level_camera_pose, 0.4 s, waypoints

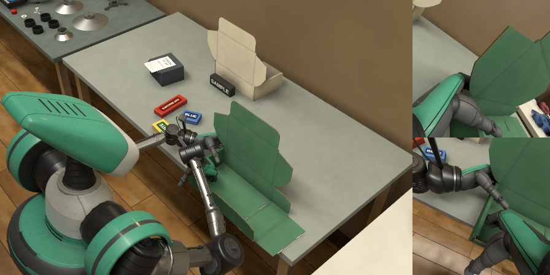R -31 1251 1148, -34 94 4, 74 24 62, 96, tips 15 -12 123, 22 103 125, 3 106 125, -12 106 122, -28 103 103. L 92 1215 1231, 63 15 -76, -77 0 -64, 96, tips 23 13 123, 21 -105 124, 4 -106 125, -13 -106 122, -28 -104 102. Base. Camera 2066, 1 68 73, 100 -1 0
R492813537466594504574524562096t500500500i500500500m500500500r500500500l500500500 L523804558563515424423500436096t500500500i500500500m500500500r500500500l500500500 B500500500

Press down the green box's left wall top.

R492815537464593502573527562095i500502499m499498501r499501500l500502498 L523807558563515424423500436096t490500500
